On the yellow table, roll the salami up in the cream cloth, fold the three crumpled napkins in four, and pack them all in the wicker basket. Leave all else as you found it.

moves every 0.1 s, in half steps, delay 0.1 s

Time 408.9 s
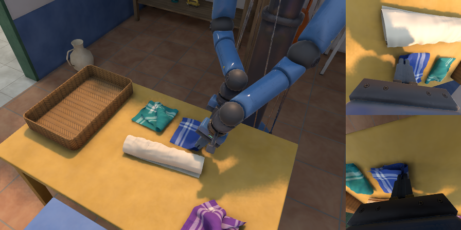C547 R539698419469594490585523453003e554633505 L527698397466592519419461544003e609619431

R507514498501500502500 L507514498502500507500
R502508499 L505506497
hold
R500500500 L500500500
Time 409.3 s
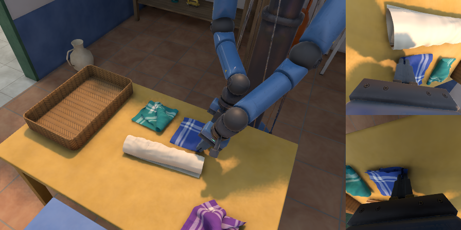C547 R540700419468594490585524453003e554633503 L528700397463591520420458543003e610620431

hold
R500496500 L498496501501500498500
R495482503499496498500 L495482503498496493500
R490466508496492493500 L493466504493494486500
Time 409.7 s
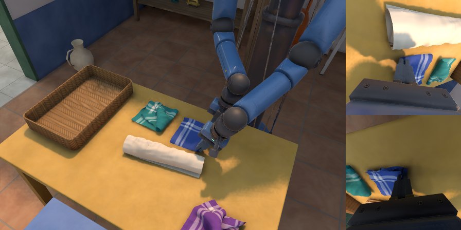C547 R540699419469594489586523454003e554633504 L528699397465592519419460542003e609620431

R487454511496490491500 L487454509492492483500
R482446512496492491500 L485446510492492483500
R480442511496492493500 L487442511492492483500
R482444514496490493500 L490442508492492483500
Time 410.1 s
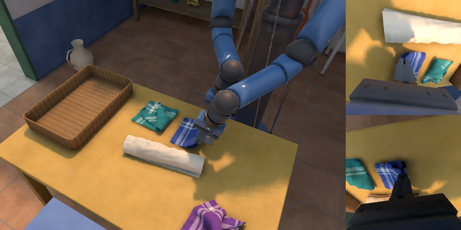C547 R536687421477596484590515460003e553633511 L525687399476596511412473539003e606619434

R484448514496484491500 L497446505494484484500
R483450516498478491500 L502450507496478482500
R485450519498474491500 L509452513498474483500
R486452523500472492500 L512450518498472485500
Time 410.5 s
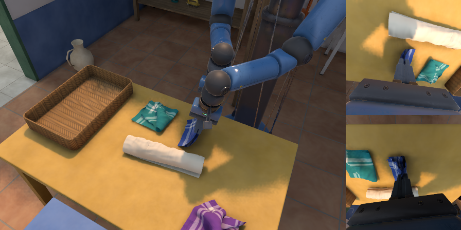C547 R532676425487597479596508474003e554633515 L525676401487599505404486526003e603618436

R487456526500470492500 L513456520496472484500
R489464526498470491500 L515464523496472482500
R491476527498470493500 L516476525498470485500
R493486527499470496500 L518486527499470489500
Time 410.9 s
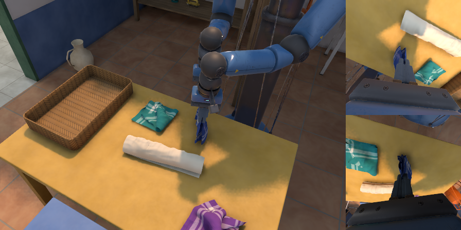C547 R530668431498597476600501497002e555633518 L528668405498600500400498504003e602618439

R495494528501470498500 L521494530500468494500
R496498530500468500500 L524496533501468498500
R499498535500466500500 L529498539500468500500
R501496535502468501500 L532498544500466500500
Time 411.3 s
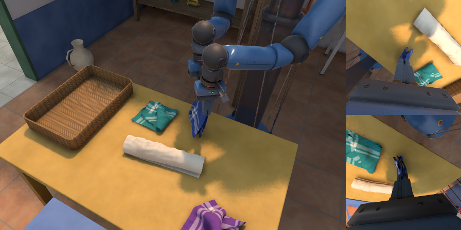C547 R529667438505597476598500522002e558632522 L534667413500600500402500479003e606622443

R501498535502468501500 L531500546500466500500
R501500535500466500500 L531500546502468501500
R503500534500466500500 L533498546502468501500
R508498533500468500500 L533498546500468500500
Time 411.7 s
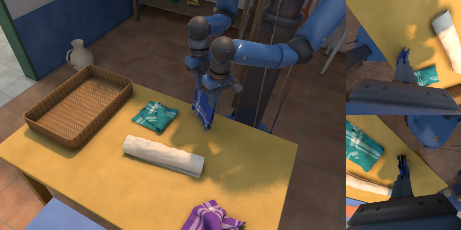C547 R529667446511597478589500546002e561632525 L541666423500600500411500455003e615626448

R508498531500468500500 L532500544501468498500
R509500529502470501500 L529500545501470498500
R509502527502472501500 L528502545500472500500
R509502527500474500500 L529504547500474500500
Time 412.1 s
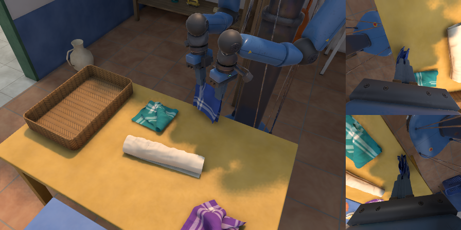C547 R531666452515597482576500565002e563631528 L548666433500600500424500435003e622629453

R511504528500476500500 L530504549502474501500
R513506528500476500500 L530504549502474501500
R512506526500474500500 L529506547501476498500
R510508523500474500500 L526508542501476498500
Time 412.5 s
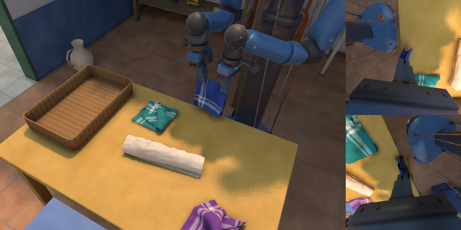C547 R534668458519597485562500579002e566630531 L554668444500600500438500422003e630631457

R509510519500474500500 L520510532500474500500
R508512517502476501500 L514512524500476500500
R505518512502486501500 L509518515500484500500
R504526507500494500500 L506526508
